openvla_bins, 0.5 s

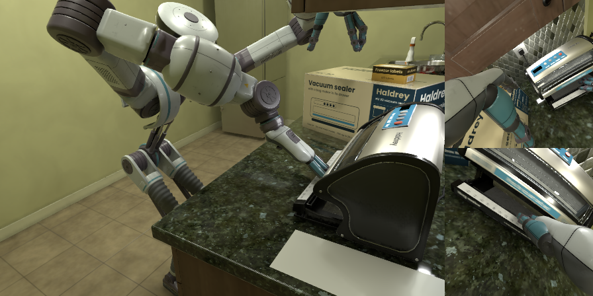R 192 98 845, -5 89 46, 82 30 -48, 35, tips 72 128 92, 38 177 119, 6 189 126. L 351 -323 952, 6 92 39, -83 -17 54, 119, tips 22 14 152, 30 -130 154, 6 -130 154. Camera 452, -6 -92 -38

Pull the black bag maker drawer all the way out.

86 102 147 149 115 157 76 128 128 128 128 129 128 128 128 128 128 128 128 128 128 128 255 128 128 128 128 128 128 128 128 128
